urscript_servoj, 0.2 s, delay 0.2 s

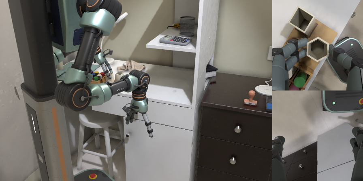R joints -40 9 128 7 -88 -85, 203 -260 762, 0 0 -100, 0 100 0, 126, tips 0 -75 146, 12 74 147, -12 74 147. L joints -22 6 128 18 -84 59, 367 198 835, 34 -23 -91, -59 -81 -1, 35, tips 0 27 145, 12 -26 146, -12 -25 146. Torso joints 749. Base. Camera -498 -1093 1462, 57 70 -43, 77 -64 -2
servoj([-0.6960, 0.1523, 2.2410, 0.1169, -1.5395, -1.4762]) # right
rq_move(0) # right
set_thumb([0.000, -0.075, 0.146]) # right
set_index([0.012, 0.074, 0.147]) # right
set_middle([-0.012, 0.074, 0.147]) # right
servoj([-0.3921, 0.1052, 2.2369, 0.3141, -1.4737, 1.0294]) # left
rq_move(184) # left
set_thumb([0.000, 0.027, 0.145]) # left
set_index([0.012, -0.026, 0.146]) # left
set_middle([-0.012, -0.025, 0.146]) # left
set_torso([0.749])
set_base([0.000, 0.000, 0.0000])

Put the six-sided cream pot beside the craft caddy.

servoj([-0.3931, 0.1051, 2.2256, 0.3149, -1.4622, 1.0259]) # left
rq_move(214) # left
set_thumb([0.000, 0.013, 0.141]) # left
set_index([0.012, -0.017, 0.144]) # left
set_middle([-0.012, -0.015, 0.144]) # left
